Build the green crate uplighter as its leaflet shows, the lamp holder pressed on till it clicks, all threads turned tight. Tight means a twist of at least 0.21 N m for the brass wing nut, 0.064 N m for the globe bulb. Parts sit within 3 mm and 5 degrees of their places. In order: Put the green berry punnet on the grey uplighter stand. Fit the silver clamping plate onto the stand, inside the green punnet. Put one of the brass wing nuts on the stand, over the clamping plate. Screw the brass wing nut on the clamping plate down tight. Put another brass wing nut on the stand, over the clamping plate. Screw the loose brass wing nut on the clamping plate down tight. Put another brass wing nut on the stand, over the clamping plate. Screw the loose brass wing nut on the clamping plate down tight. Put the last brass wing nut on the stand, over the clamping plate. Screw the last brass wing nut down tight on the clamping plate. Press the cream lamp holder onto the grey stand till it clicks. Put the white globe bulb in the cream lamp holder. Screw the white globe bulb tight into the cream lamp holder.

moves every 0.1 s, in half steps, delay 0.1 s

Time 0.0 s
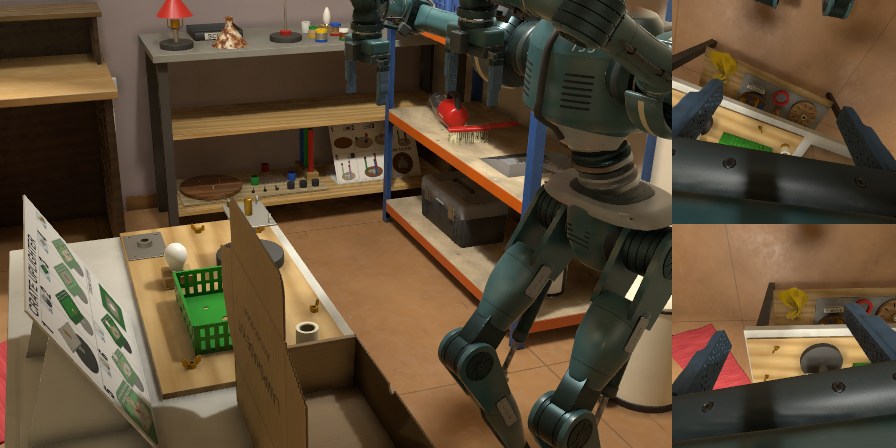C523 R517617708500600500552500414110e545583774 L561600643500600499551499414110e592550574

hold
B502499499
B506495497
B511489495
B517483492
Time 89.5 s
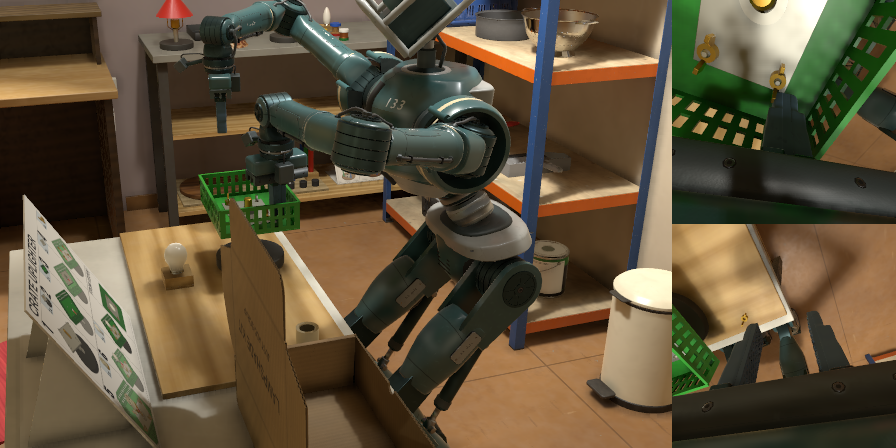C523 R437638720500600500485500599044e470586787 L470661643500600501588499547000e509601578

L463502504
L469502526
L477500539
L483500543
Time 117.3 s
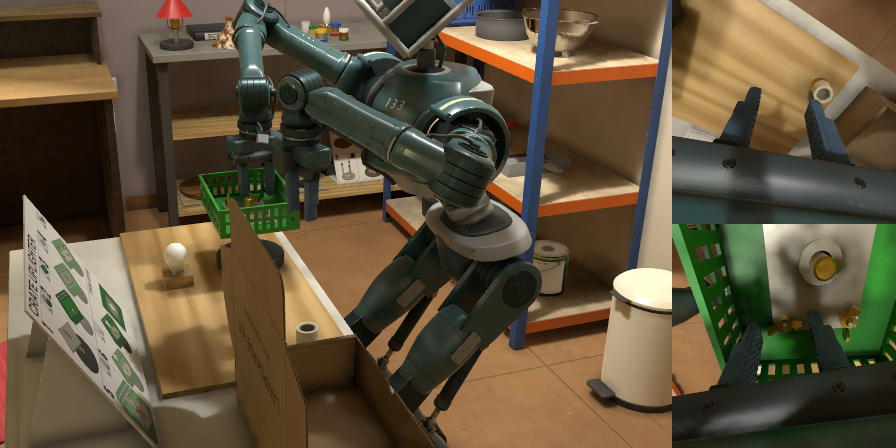C523 R460660672501600500413500451044e454582743 L484639596500600500557500418044e546607558

R500502500
hold
R500500500500500500476
hold
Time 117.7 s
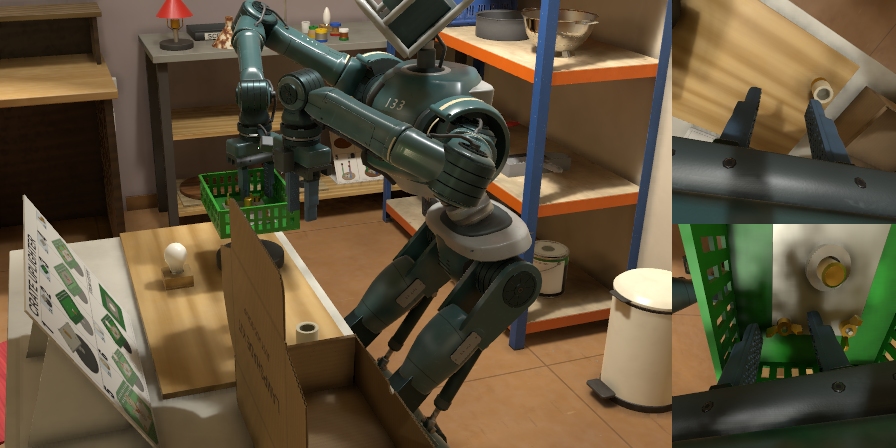C523 R460661672501600500417500444044e454583743 L484639596500600500557500418044e546607558

hold
hold
hold
hold
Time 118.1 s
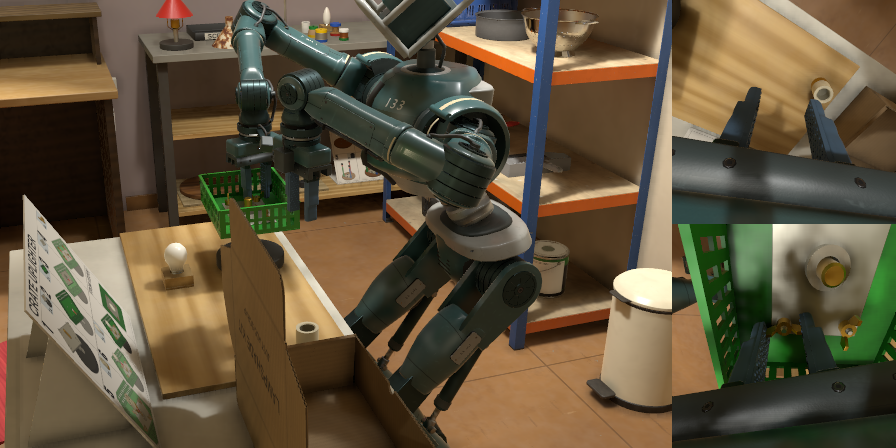C523 R460661672501600500417500444031e454583743 L484639596500600500557500418044e546607558

R500500500500506500500e503492498
R500500500500540500500e509482495
R500500500500578500500
R500500500498598501500
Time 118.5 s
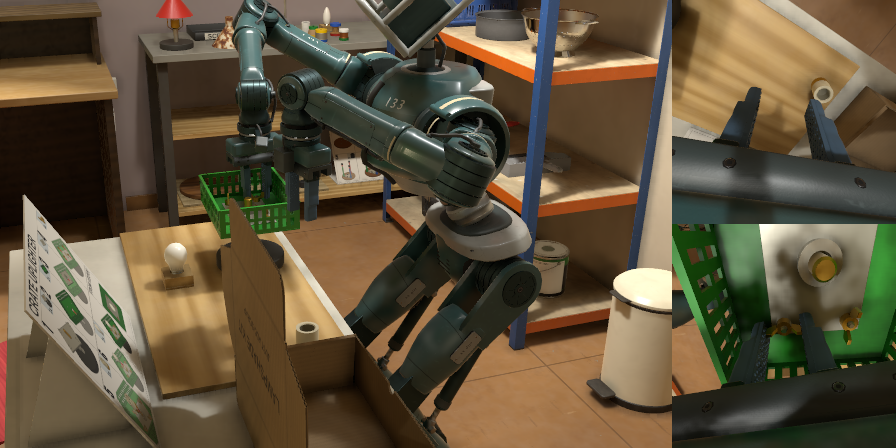C523 R460661672501600500408500461031e455581742 L484639596500600500557500418044e546607558

R500500500498602501500e520470490
R500500500498602501500
R500500500498598501500
R500500500498578501500e519474489
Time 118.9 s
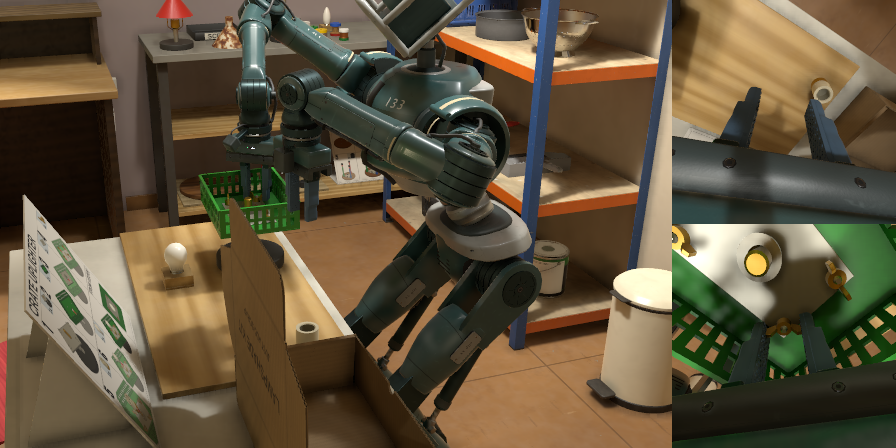C523 R460661672500600500409500542031e459574740 L484639596500600500557500418044e546607558

R500500500498560501500
R500500500498558501500
R500500500500564500500
R500500500500558500500
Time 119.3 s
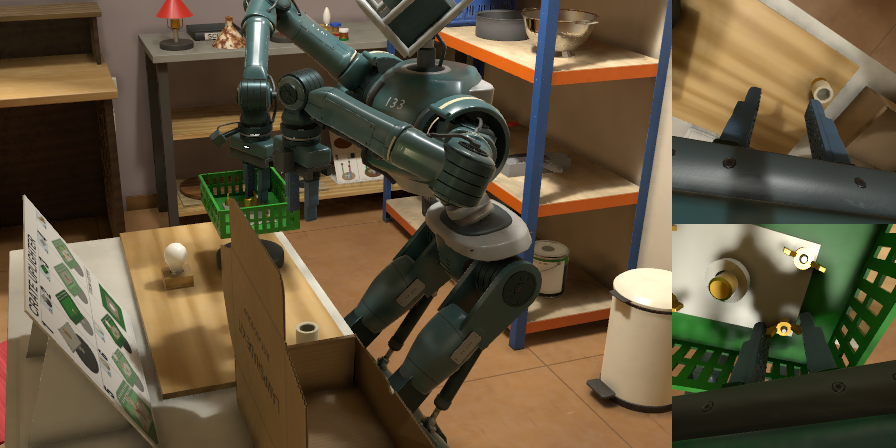C523 R460661672500600500433500574031e462571738 L484639596500600500557500418044e546607558

R500500500500546500500
R500500500500528500500
hold
hold
